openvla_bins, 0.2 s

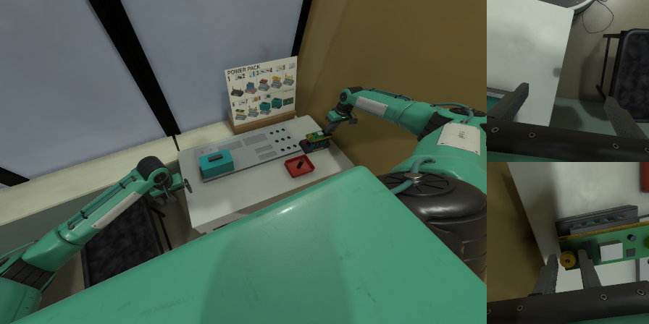R 473 -175 883, 0 55 83, -95 25 -17, 29. L -284 142 685, 0 55 83, -91 34 -23, 110. Base. Camera 1494, 0 -55 -83

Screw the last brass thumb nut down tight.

128 128 128 128 78 53 68 128 128 128 128 128 128 255 128 128 128
